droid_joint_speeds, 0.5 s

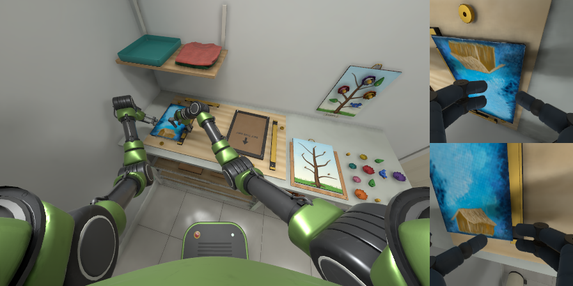R joints -29 41 62 45 -62 127, 657 213 884, 10 32 -94, -24 -91 -34, 36, tips 0 -27 130, 12 26 131, -12 26 131. L joints 20 36 77 -5 -84 -122, 706 386 884, 25 -43 -87, 37 87 -32, 36, tips 0 27 129, 12 -26 130, -12 -26 130. Torso joints 543. Base. Head 0 55. Camera 98 4 1538, 57 0 -82, 0 -100 0

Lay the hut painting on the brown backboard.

[-0.01, -0.04, 0.09, -0.03, -0.02, 0.04, 0.72, 0.000, 0.000, 0.000, 0.000, 0.000, 0.000, 0.000, 0.000, 0.000, 0.01, -0.03, 0.08, 0.01, -0.04, -0.01, 0.71, 0.000, 0.000, 0.000, 0.000, 0.000, 0.000, 0.000, 0.000, 0.000, 0.000, 0.162, -0.027, -0.022, 0.00, 0.00]
